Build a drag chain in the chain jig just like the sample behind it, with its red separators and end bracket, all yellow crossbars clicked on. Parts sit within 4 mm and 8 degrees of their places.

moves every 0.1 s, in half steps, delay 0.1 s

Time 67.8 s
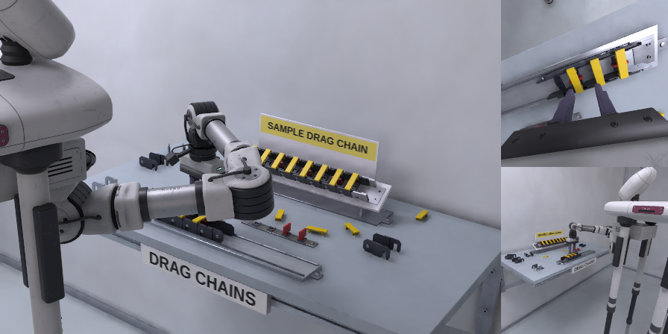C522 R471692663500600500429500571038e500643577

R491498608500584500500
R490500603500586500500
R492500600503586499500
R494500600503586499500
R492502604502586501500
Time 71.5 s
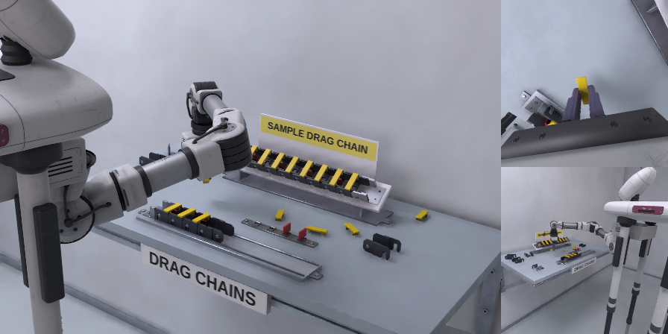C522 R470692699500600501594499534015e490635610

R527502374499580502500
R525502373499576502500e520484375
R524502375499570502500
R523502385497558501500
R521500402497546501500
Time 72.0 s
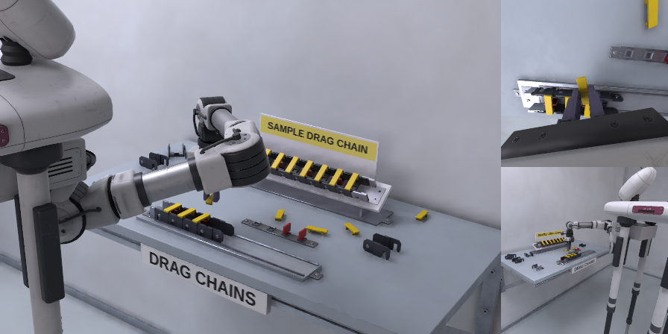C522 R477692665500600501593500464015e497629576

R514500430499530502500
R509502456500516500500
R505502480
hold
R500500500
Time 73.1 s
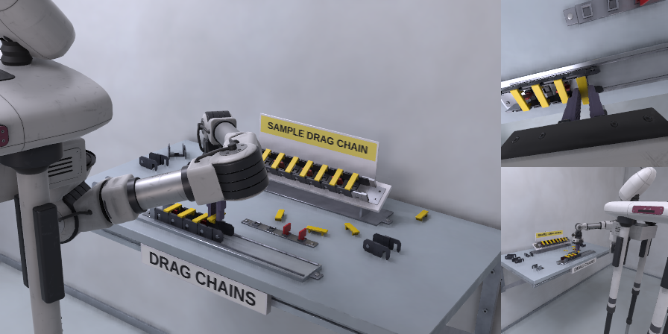C522 R480695648500600500582500442015e495627559

R500522500
R500516500
R500512500
R500514500
R500516500
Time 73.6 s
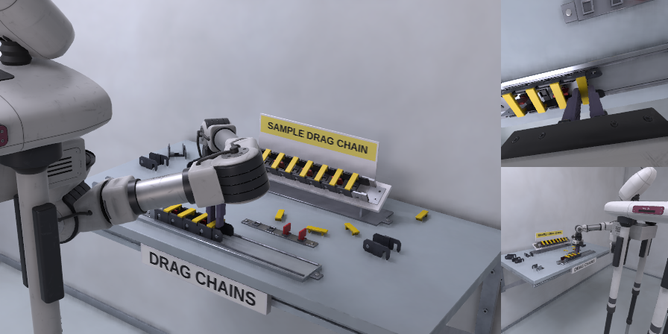C522 R480699648500600500582500442015e496629559

hold
hold
R500508500
R500502500500500500513
R500500500
hold
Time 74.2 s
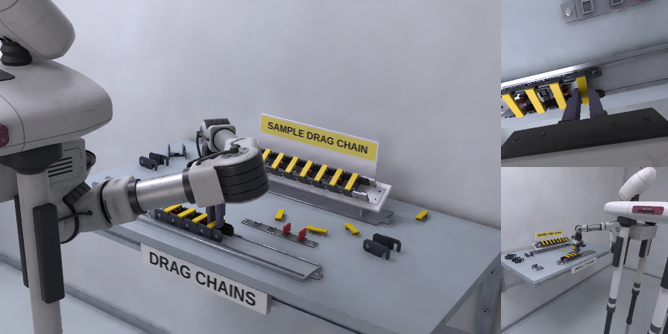C522 R480699648501600500582500442015e496629559

R500500500499500502500
R500498500
R500488500
R500478500
R500472500
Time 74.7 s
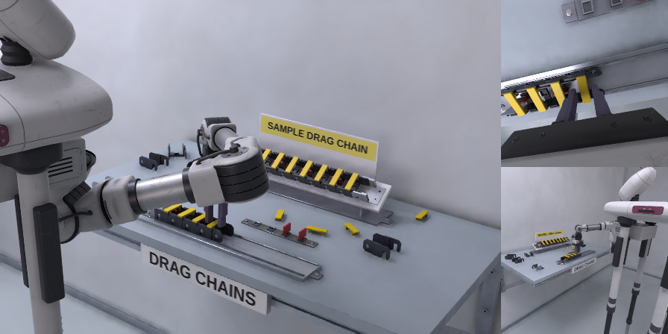C522 R480697648500600500582500442028e496629559

R500474500
hold
R500496500
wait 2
B502502500
B509508500
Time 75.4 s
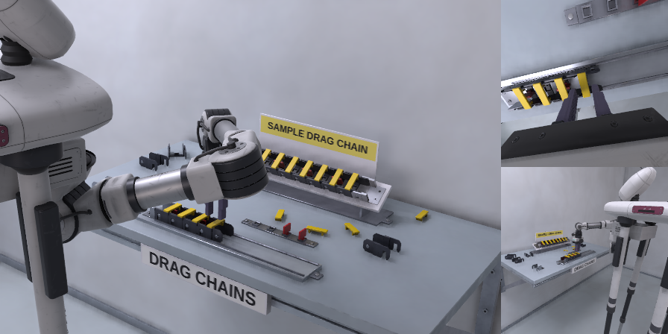C522 R480693648500600500582500442028e495626559

B518516500
B527524500
B534531499
B539535499
B541537499
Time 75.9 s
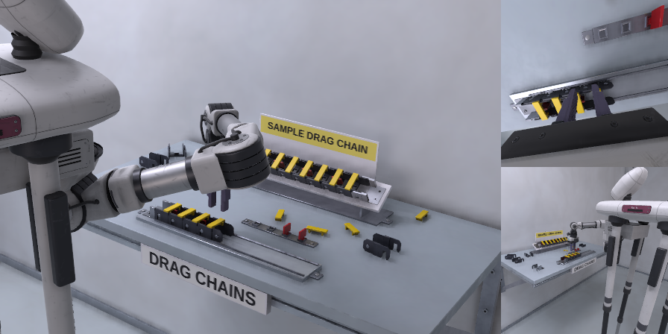C522 R482693662500600500582500442028e496626573

B541537500
B538535500
B533530500
B527524499
B519517500
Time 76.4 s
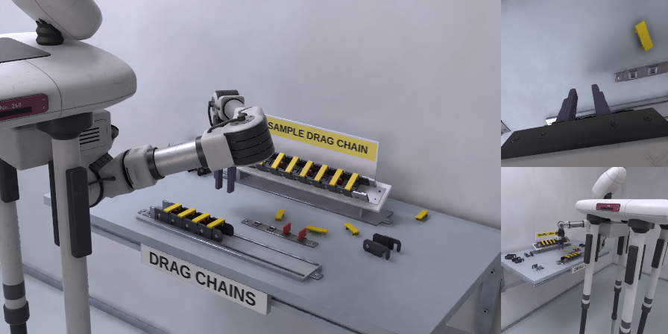C522 R484693691500600500581500442028e499626601

B510509500
hold
hold
hold
hold
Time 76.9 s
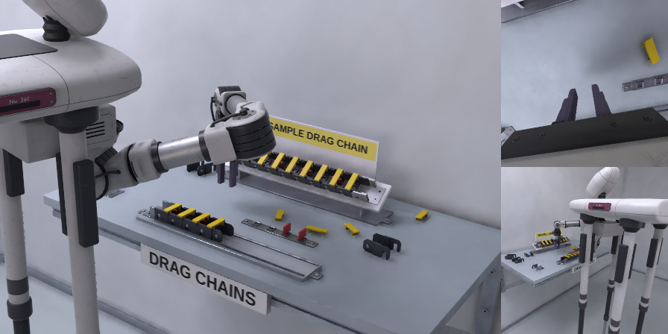C522 R485693697500600500581500442028e500626608

hold
hold
R491500511500496500540
R477500527500490500540
R457502551500476500540
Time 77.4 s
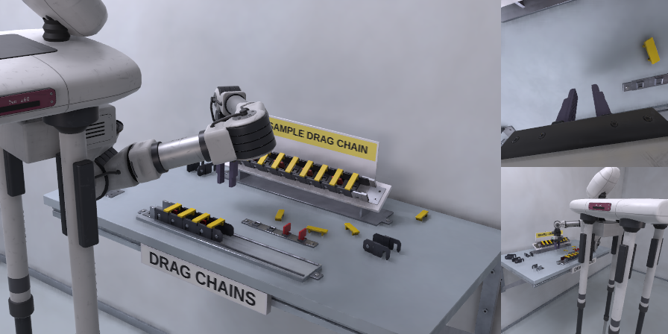C522 R485693698500600500582500443028e500626609

R440502574500460500540
R426502591500444500530
R418502599500434500500
R416502602500424500500
R416502602502418501500
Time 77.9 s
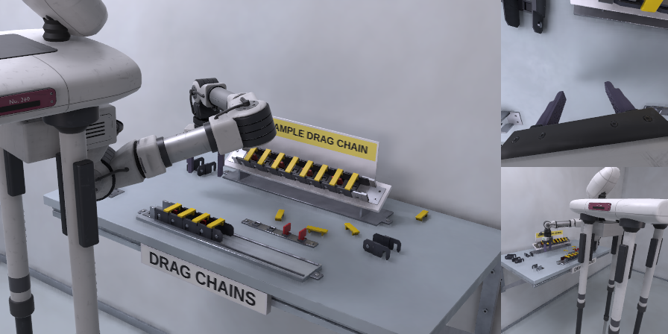C522 R468694718500600499598500481078e501628634

R414502602502418501500
R414502602502418501500
R415502604503422499500
R417502601503428499500
R423500592502440501500
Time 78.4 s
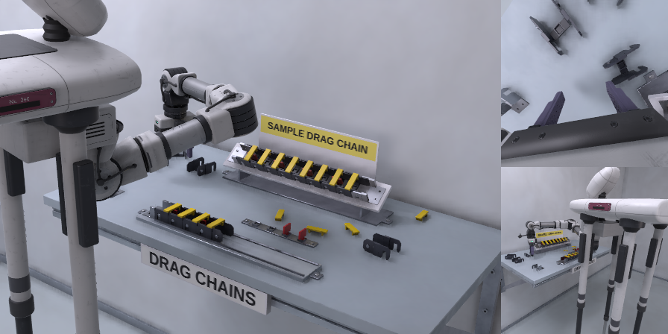C522 R444694746500600499584500554078e490634668

R431500583502454501500
R451502559500470500500
R473502536501484498500
R490500517503494499500
R498498505
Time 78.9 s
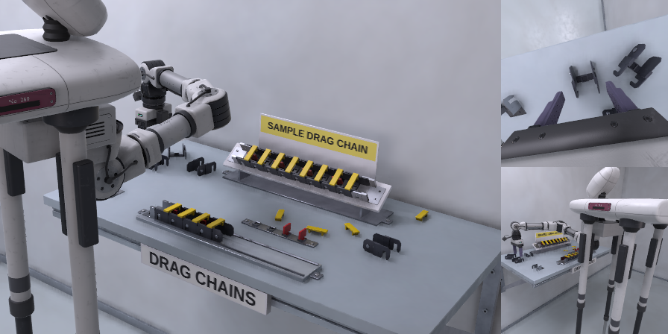C522 R428695765500600499557501582078e475637687

hold
hold
R503510499
R502524496
R502540496
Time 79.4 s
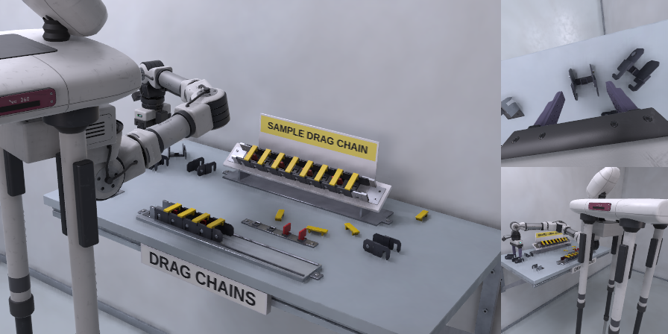C522 R428696765500600500557500582078e475638687

R501548498
R501544498
R501530498500502500464
R500516500
hold
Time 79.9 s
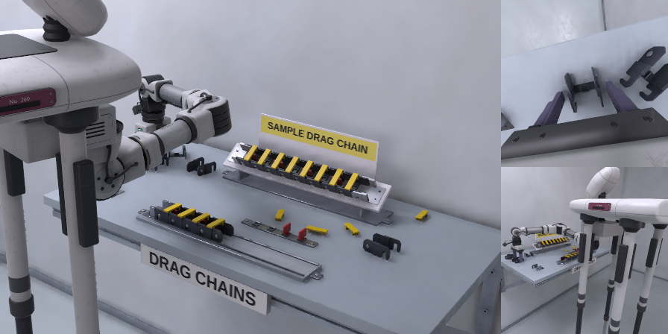C522 R428706764500600500558500582078e476642687

hold
hold
hold
hold
hold
R500496500
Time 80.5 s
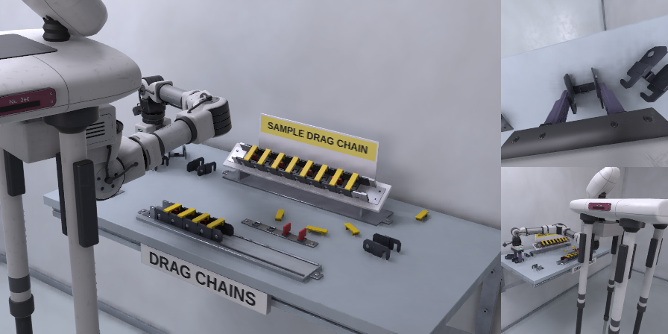C522 R428706765500600500558500582053e476643687

R500486500
R502470496500502500500
R507446485500514500500
R515432467500530500500
R532442435499546502500
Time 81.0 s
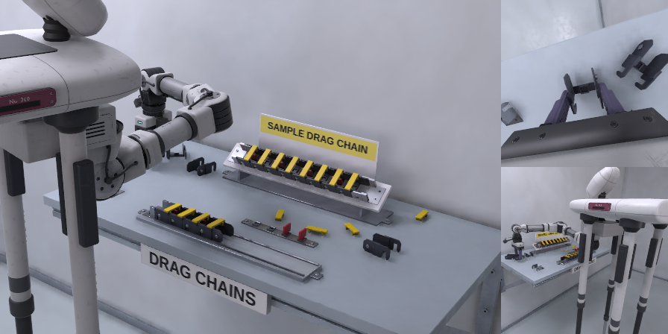C522 R429698763500600500564500577053e477639686

R547466405499560502500
R555486389500570500500
R557496385500578500500e560478393
R557500385497584501500
R556502387497588501500
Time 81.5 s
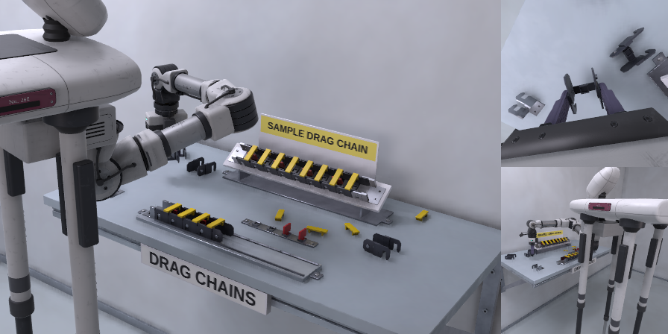C522 R443691736500600501597499525053e492630663

R552502390499590502500
R551502392499590502500e528494381
R551502393497588501500e525512382
R551502398497588501500e513504380
R551500398500590500500
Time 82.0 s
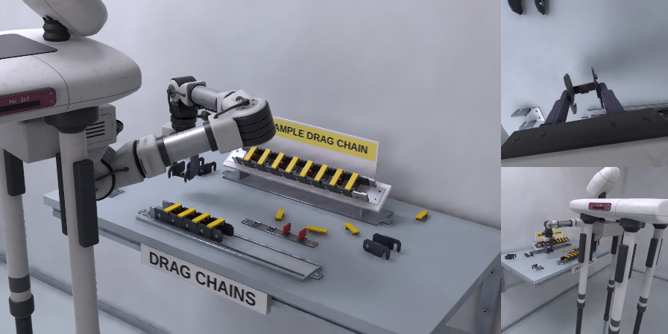C522 R457691707500600501584500446053e501627631

R550500395500590500500e485486368
R551500393499588502500e484516365
R553502392497588501500e474520368
R556502387498588499500e454506365
R557500385498584499500
